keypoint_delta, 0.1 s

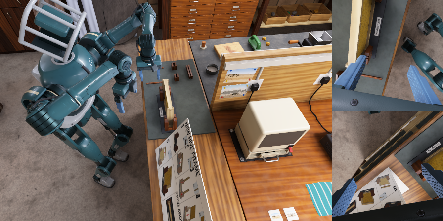R -158 710 601, 0 100 0, 35 0 94, 110. L -77 768 793, 1 100 0, -99 1 -13, 70. Base. Camera 1045, 0 79 61, 100 0 0

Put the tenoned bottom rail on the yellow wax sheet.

R501500500 L496498501498499500498501500 B500500500
